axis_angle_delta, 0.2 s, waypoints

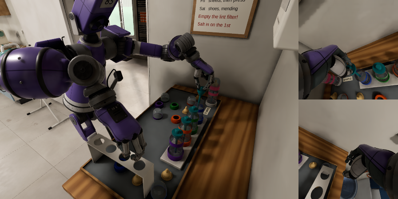R 529 -317 1144, 0 0 -100, 99 -17 0, 28, tips 15 26 124, 24 68 125, 6 68 125, -10 40 66. L 571 183 1116, 0 0 -100, -97 -26 0, 10, tips 15 -35 124, 24 -58 125, 6 -61 125, -10 -43 56. Base. Camera 733 -527 1477, -47 71 -53, 84 54 -2

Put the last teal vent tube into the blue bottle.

right position: 0.1 -0.1 -0.1; rotation: -0.39 0.44 -0.81 0.2; gripper: 2.8; thumb: 0.0 -0.1 0.0; index: 0.0 -0.1 0.0; middle: 0.0 0.0 0.0; ring: 0.0 0.0 0.0
left position: 0.0 0.0 -3.4; rotation: -0.26 -0.42 -0.87 0.6; gripper: 0.0; thumb: 0.0 -0.9 -0.2; index: -0.1 0.4 -0.1; middle: 0.0 0.5 -0.2; ring: 0.0 0.0 0.0
base: 0.0 0.0 0.0
